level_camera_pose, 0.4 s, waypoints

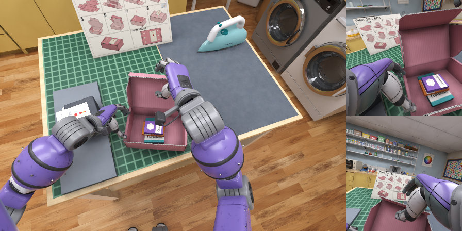R -14 438 324, -44 79 43, 4 -46 88, 54, tips 15 12 124, 21 81 125, 5 81 125, -13 81 122. L -141 632 268, 44 90 -1, 4 -3 -100, 81, tips 16 3 124, 24 -93 125, 6 -92 125, -10 -41 61. Base. Camera 719, 6 90 44, 100 -6 0
R496610331456579543504454588054t500500500i500500500m500500500r500500500 L465658317544590499504497400081t500500500i500500500m500500500r500500500 B500500500

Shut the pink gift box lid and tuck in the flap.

R486608338442579520505479598056t500499500i500501500m499502500r500502500 L465660317543590499505497400066t499494501i499501500m500499500r500500501
